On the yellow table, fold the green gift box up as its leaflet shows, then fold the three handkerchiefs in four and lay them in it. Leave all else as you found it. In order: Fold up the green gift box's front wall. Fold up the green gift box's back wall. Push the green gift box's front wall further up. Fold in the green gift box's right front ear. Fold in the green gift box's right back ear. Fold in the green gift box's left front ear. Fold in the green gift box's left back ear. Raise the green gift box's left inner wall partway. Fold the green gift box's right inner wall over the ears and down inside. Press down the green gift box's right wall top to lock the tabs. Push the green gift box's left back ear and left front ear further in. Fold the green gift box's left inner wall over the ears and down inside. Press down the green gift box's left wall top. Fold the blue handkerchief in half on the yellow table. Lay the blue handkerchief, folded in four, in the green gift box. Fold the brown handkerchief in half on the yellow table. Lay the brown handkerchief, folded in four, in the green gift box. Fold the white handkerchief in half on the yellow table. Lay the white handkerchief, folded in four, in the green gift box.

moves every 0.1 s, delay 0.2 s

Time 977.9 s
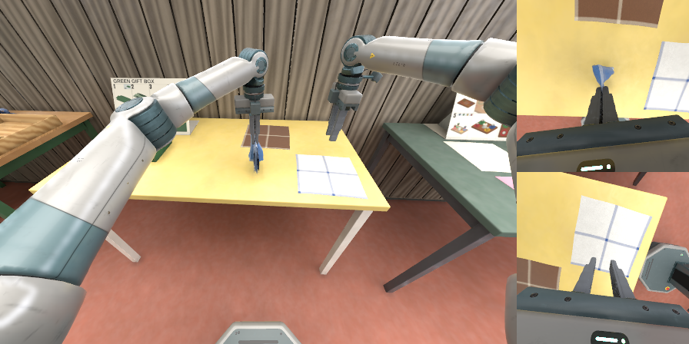C541 R569585393499600501499501400032e612520318 L497593396501600500599499512002e437545339 E500541

L490490497500501500500
L484483495e488489498
L479478494500502500500e484482497
L475476492500502500500e478478495
L473475491500503500500e475475493
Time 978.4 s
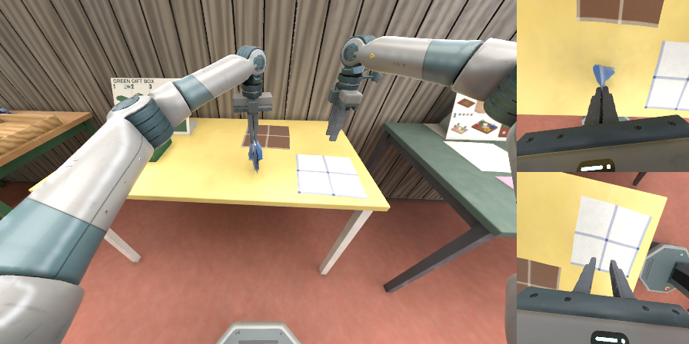C541 R569585393499600501499501400032e612520318 L494590395501600500599499511002e433542338 E500541

L470477490e473477493
L467480489500503500500e471483493
L465483488500503500500e469486492
L463486487500503500500e467484490
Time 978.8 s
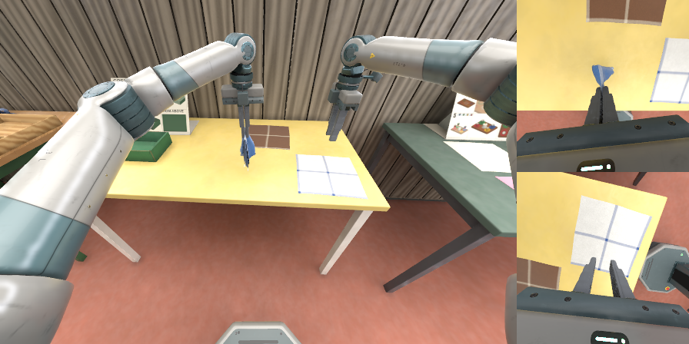C541 R569585393499600501499501400032e612520318 L486582393501600500600499508002e423534336 E500541

L461488486499503500500e466487489
L459489485e464491488
L458490484499503500500
L458491484500503500500
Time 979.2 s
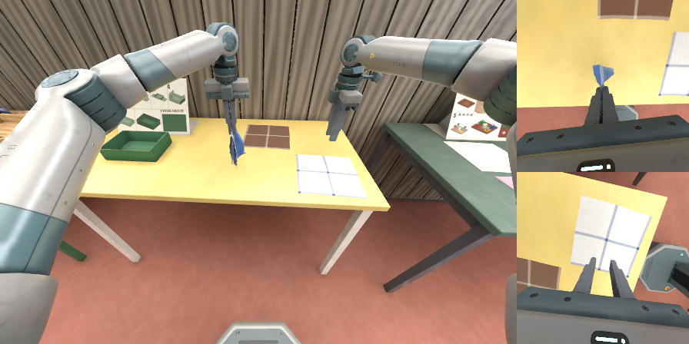C541 R569585393499600501499500400032e612520318 L474578389500600500600500505002e411530332 E500541

L457492483500503500500e462491483
L456492482500503500500e462489481
L456492482499503500500e464490480
L456493481499503500500
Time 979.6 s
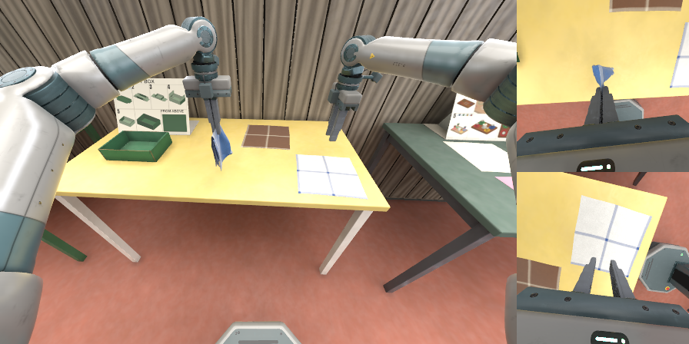C541 R569585393499600500499500400032e612520318 L461576385500600500600500502002e398527327 E500541

L457494481499503500500
L457495481500503500500
L459496481
L460496482500502500500
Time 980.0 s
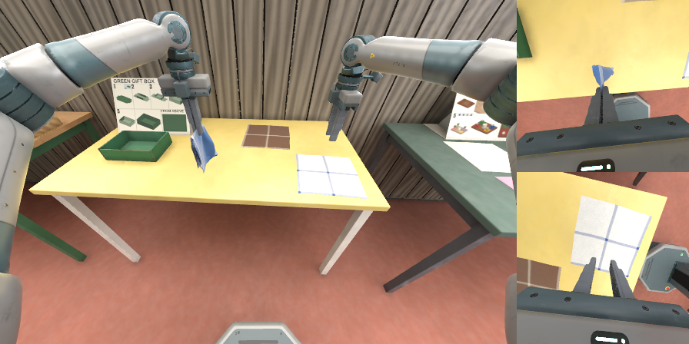C541 R569585393499600501498501400032e612520318 L447573379501600500600499498002e386526320 E500541

L462497482500502500500e472500480
L464497483499503501500e475494478
L467498484e477493478
L470498484499502500500e480496481
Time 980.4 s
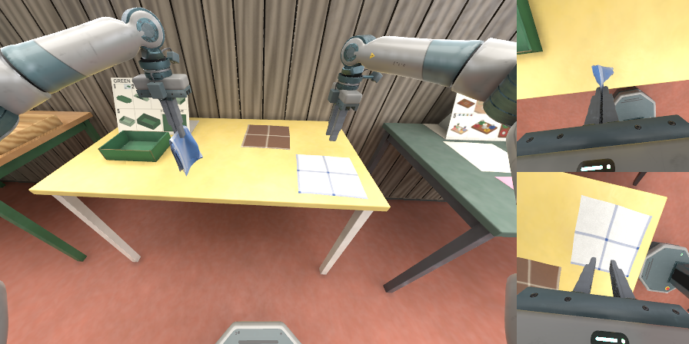C541 R569585393499600501499501400032e613520319 L434573374501600500600499496002e375527313 E500541

L476499488
L485499492500501500500
hold
hold
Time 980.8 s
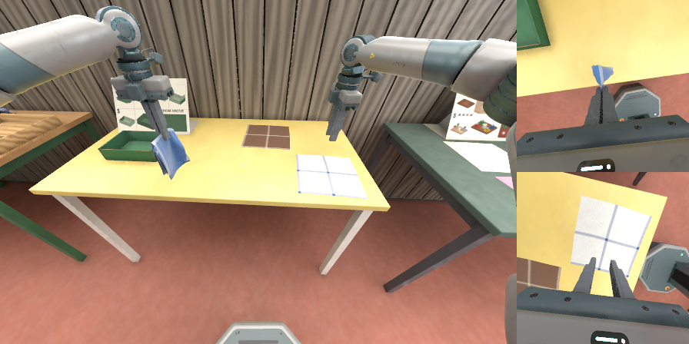C541 R569585393499600501498501400032e613520319 L424572369501600500600499494002e369526307 E500541

hold
hold
hold
L501499499
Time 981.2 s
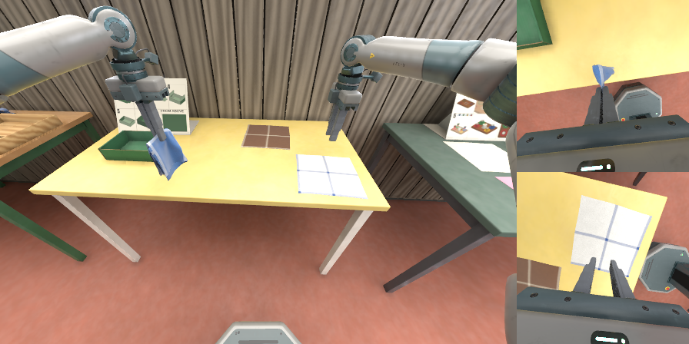C541 R569585393499600501498501400032e612520319 L423572369501600500600499493002e369526306 E500541

hold
hold
hold
hold
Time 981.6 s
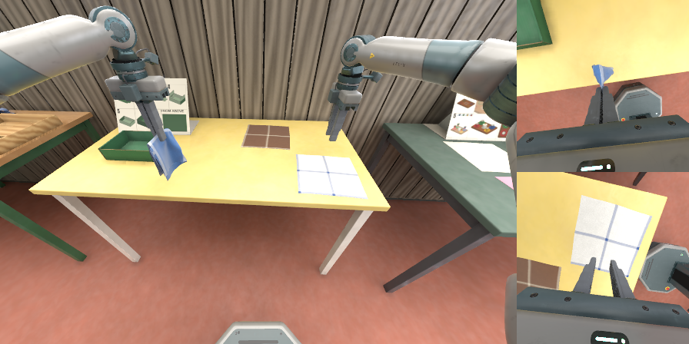C541 R569585393499600501499501400032e613520319 L424572369501600500600499493002e369526307 E500541

hold
hold
B505504500
B513511500
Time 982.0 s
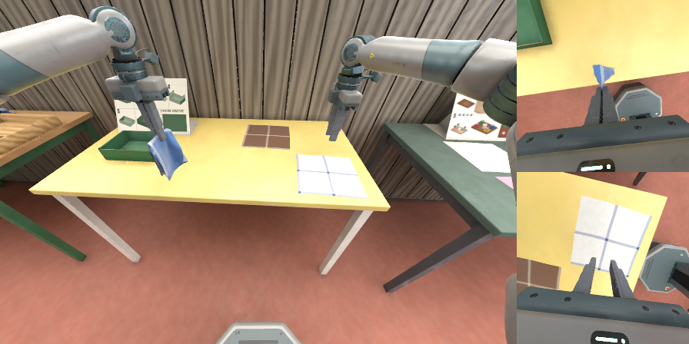C541 R569585393499600501499501400032e613520319 L424572369501600500600499493002e369526307 E500541

B521519500
B529526501
B536532501
B541536501
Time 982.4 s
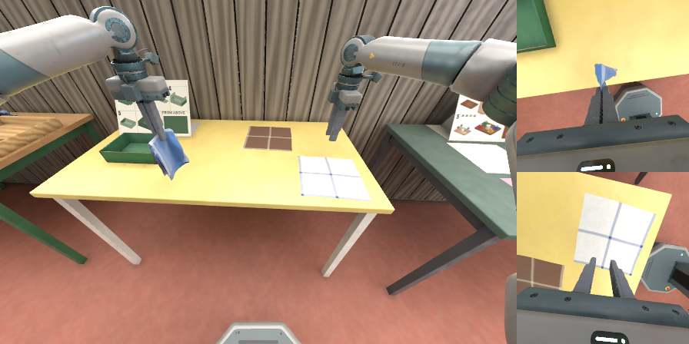C541 R569585394499600501498501400032e610521322 L423572369500600500600500493002e367526309 E500541

B545540500
B548542500
B550544501
L500499499 B550544501
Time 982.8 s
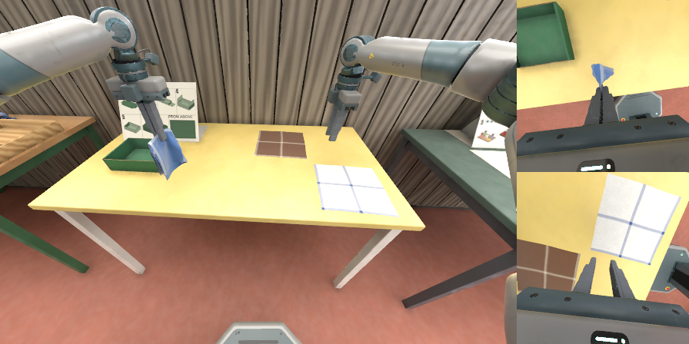C541 R569585393499600501498501400032e610520322 L424572369500600500600500493002e366526310 E500541

B548543501
B545540501
B541536501
B535531501
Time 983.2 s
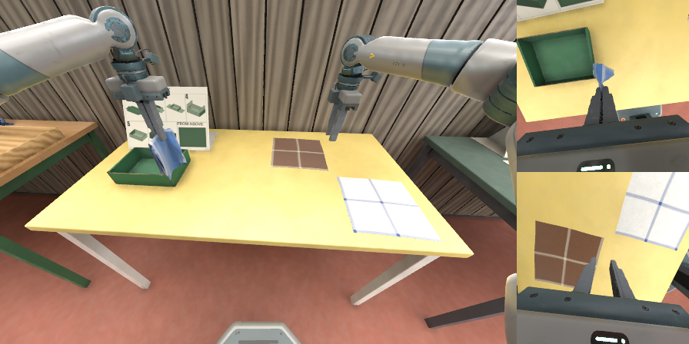C542 R569585393500600500499500400032e611520320 L424573369501600500600499493002e367526308 E500541

B528525500
B521518500
B513511500
hold
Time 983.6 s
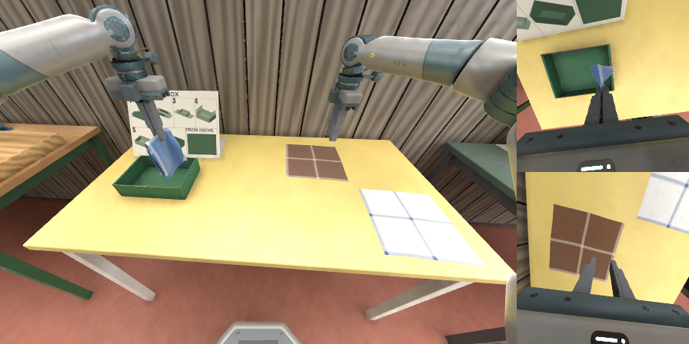C542 R569585393500600500499500400032e613520319 L424573368501600500600499493002e369525307 E500541

hold
hold
hold
hold
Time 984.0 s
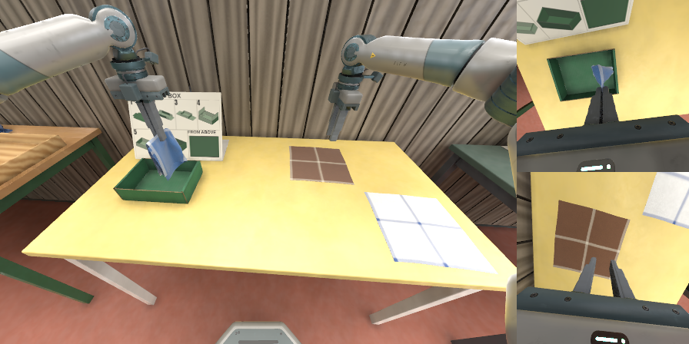C541 R569585393499600501498501400032e613520318 L424572369501600500600499493002e369525307 E500541

hold
hold
R501498498
hold
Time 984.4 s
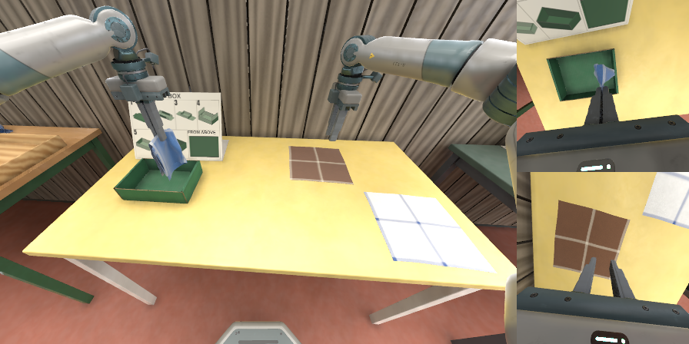C541 R569585393499600500498500400032e613520318 L424572369501600500600499493002e369526307 E500541

hold
L500499499
hold
hold
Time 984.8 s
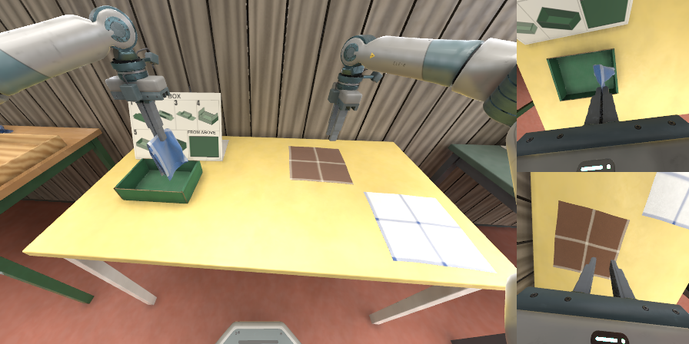C541 R569585393499600501498501400032e613520319 L424572369501600500600499493002e369526307 E500541

hold
hold
hold
hold
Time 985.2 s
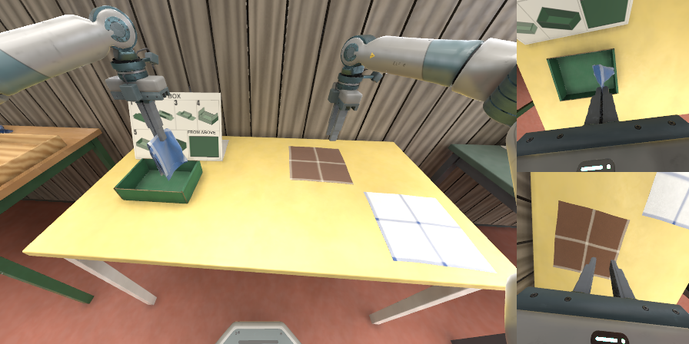C541 R569585393499600501498501400032e613520319 L424572369501600500600499493002e369526307 E500541

hold
hold
hold
hold
hold
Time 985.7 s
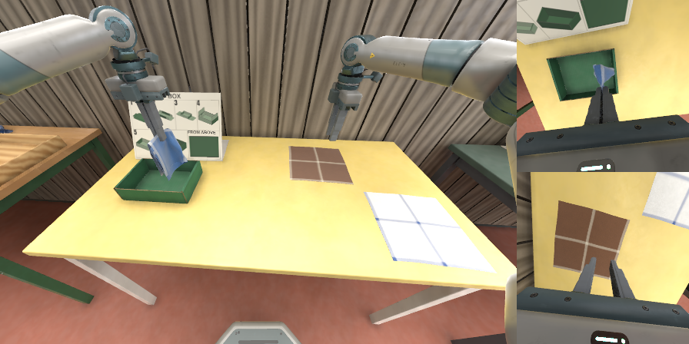C541 R569585393499600501499501400032e613520319 L424572369501600500600499493002e369526307 E500541

hold
L502503500
L503507501
L504511502
L504513502
L504515502
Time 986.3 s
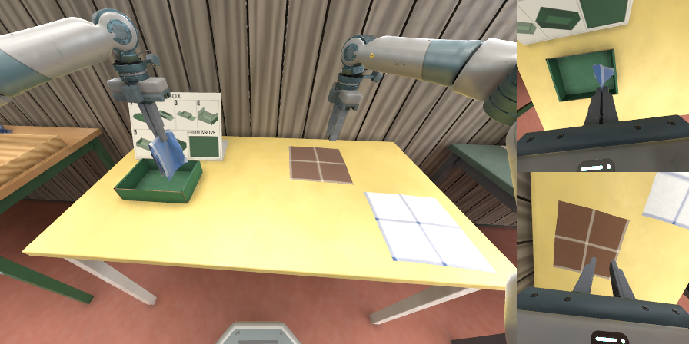C541 R569585393499600501499501400032e613520319 L424574369501600500600499493002e369527307 E500541

L503516502
L503518502
L503519502500501500500
L503520501
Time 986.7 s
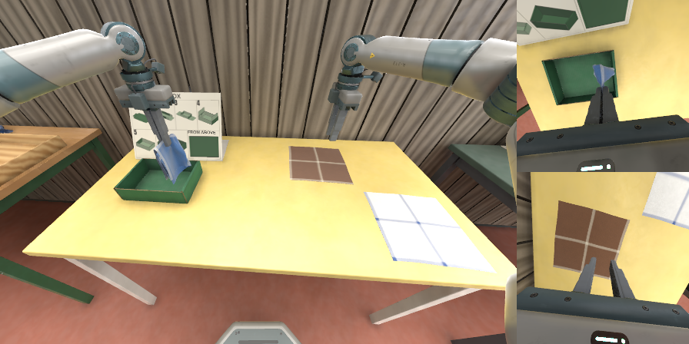C541 R569585393499600501499501400032e613520319 L425580370500600500600499493002e369529308 E500541

L502521500
L501521499500500498500
L501522499500500497500
L501523499500500496500
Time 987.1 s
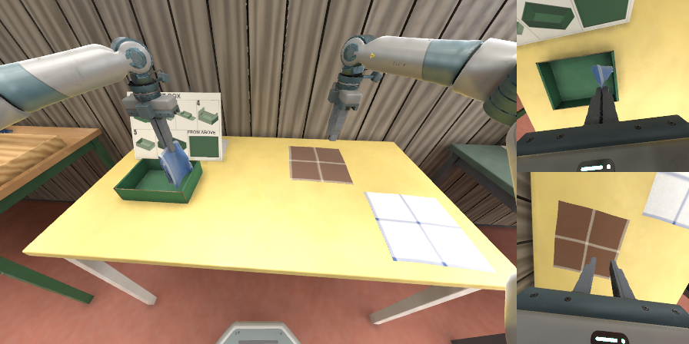C541 R569585393499600501499501400032e613520319 L426586371501600499600499493002e369533309 E500541

L501523499500500495500e494514498
L499524499500500494500e492515496
L496523499500500492500e490516494
L492522500500500491500e487517490
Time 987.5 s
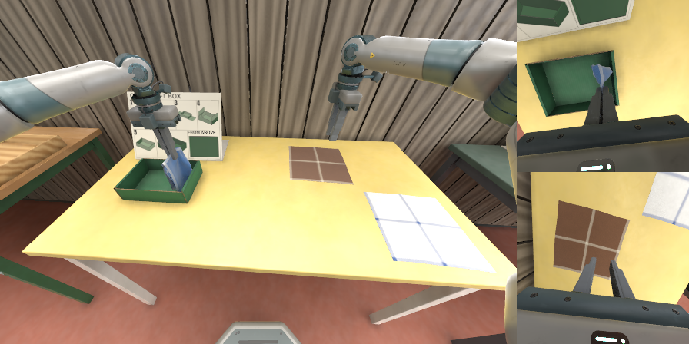C541 R569585393499600501499501400032e613520319 L426594371506600499600494493002e366537308 E500541

L490521500500500491500
L488519500500500490500
L487517500500500490500
L486515500500500489500
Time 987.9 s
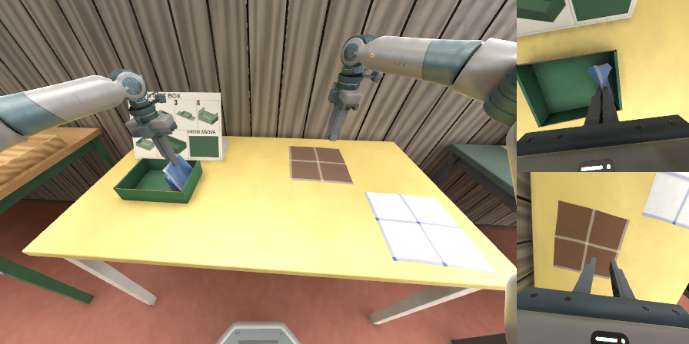C541 R569585393499600501498501400032e613520319 L423601371516599499598484493002e362542304 E500541

L486515500499500489500
L485514500499500489500
L486514500499500490500
L486513500500500490500
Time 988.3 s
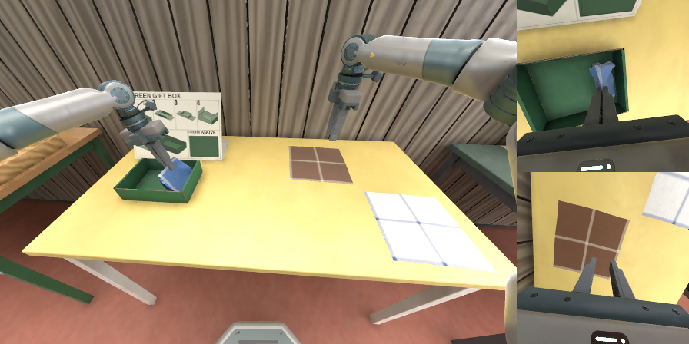C541 R569584393499600501499501400032e613520319 L419607372528596498596472493002e357548300 E500541

L487514500500500490500
L486514500500500490500
L487513500499500490500
L487513500499499490500
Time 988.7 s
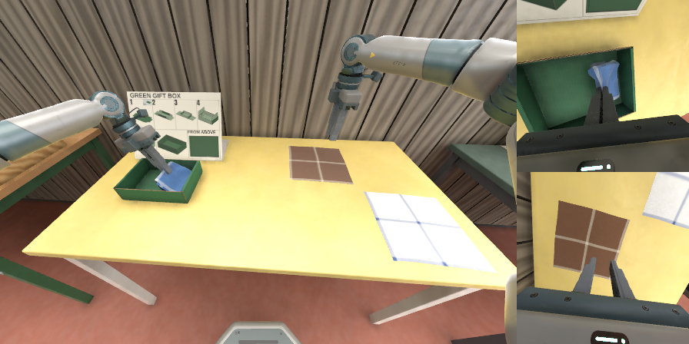C541 R569584393499600501498501400032e613520319 L414611372538592497592462493002e354553296 E500541

L487512500499499490500
L486512500500500491500
L486511500500500491500
L487511500500500492500
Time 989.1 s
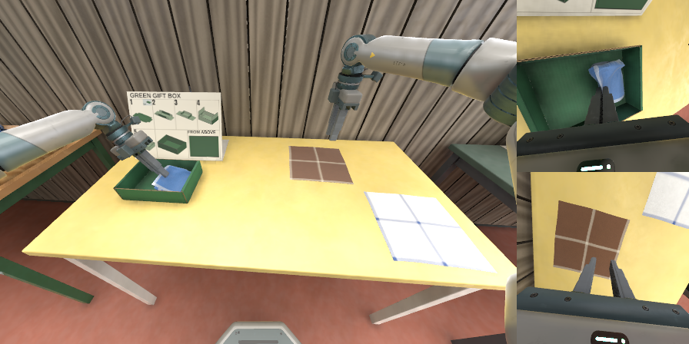C541 R569584393499600501499501400032e613520319 L410616372548587496587451494002e352557293 E500541

L487511500500500492500
L487511500500500493500
L486510500500500493500
L487509500500500493500
